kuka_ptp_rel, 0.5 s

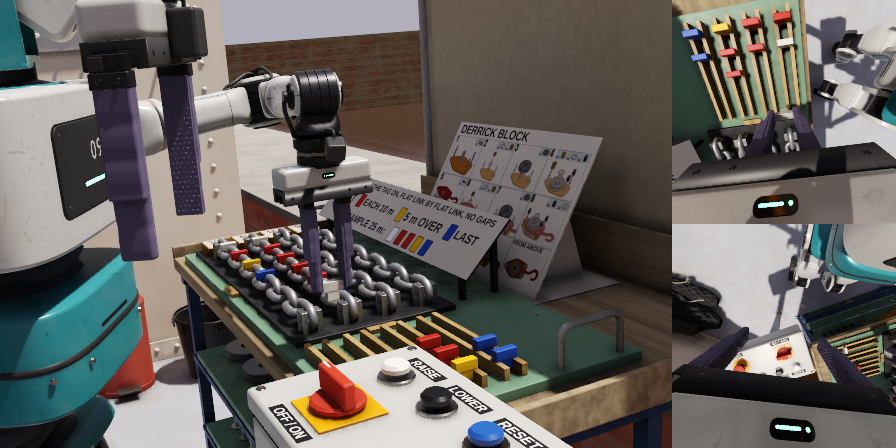R joints 144 57 -100 120 -47 106 -114, 289 -235 329, 0 0 -100, 0 100 0, 128. L joints 96 53 -88 123 -84 93 8, 372 200 131, 1 -1 -100, -88 -47 0, 33. Torso joints 372. Base. Camera 470 -797 454, -8 97 -24, 99 7 -8

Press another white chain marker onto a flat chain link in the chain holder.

R: PTP_REL {A1 0.05, A2 -0.07, A3 0.03, A4 -0.10, A5 0.07, A6 0.06, A7 0.00}
L: PTP_REL {A1 0.85, A2 23.87, A3 -0.10, A4 4.16, A5 -0.22, A6 1.99, A7 -19.64}
L: GRIP(0.1)
